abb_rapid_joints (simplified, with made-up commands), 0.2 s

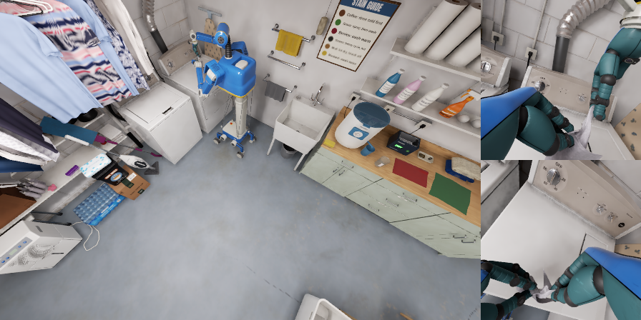R joints 78 36 -49 72 -108 110 -116, 616 -103 1217, -53 12 -84, 78 -32 -54, 0, tips 12 41 125, 18 48 125, 5 47 125. L joints 27 12 -27 112 12 -60 86, 603 -60 1169, 28 -84 -47, -95 -32 0, 0, tips 14 -31 125, 24 -44 124, 3 -47 126. Torso joints 770. Base. Camera -994 1320 2350, 27 -40 -88, -82 -57 1
T_ROB_R: MoveAbsJ [78.2,36.0,-49.0,71.6,-108.2,109.6,-115.6], v10, fine, tool0;
T_ROB_R: g_MoveTo 0.0;
T_ROB_R: Set_thumb [12.2,41.0,124.7];
T_ROB_R: Set_index [18.4,48.2,124.7];
T_ROB_R: Set_middle [5.0,47.1,125.0];
T_ROB_L: MoveAbsJ [26.5,12.1,-26.6,112.3,12.3,-60.0,86.3], v10, fine, tool0;
T_ROB_L: g_MoveTo 0.0;
T_ROB_L: Set_thumb [13.7,-31.3,124.7];
T_ROB_L: Set_index [23.8,-44.2,123.6];
T_ROB_L: Set_middle [3.3,-46.6,125.5];
Set_torso [770.0];
Set_base [0.0,0.0,0.0];

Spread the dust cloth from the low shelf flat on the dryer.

T_ROB_R: MoveAbsJ [83.0,33.6,-55.7,66.4,-107.2,111.5,-119.2], v150, fine, tool0;
T_ROB_R: Set_thumb [17.4,63.7,116.4];
T_ROB_R: Set_index [19.5,34.5,118.9];
T_ROB_R: Set_middle [5.1,41.9,122.2];
T_ROB_L: MoveAbsJ [26.6,12.2,-26.6,112.3,12.4,-60.1,86.4], v10, fine, tool0;
T_ROB_L: g_MoveTo 17.6;
T_ROB_L: Set_thumb [15.2,-26.9,124.2];
T_ROB_L: Set_index [21.9,-65.2,125.8];
T_ROB_L: Set_middle [3.3,-65.9,125.5];
Set_base [0.0,-0.2,0.0];
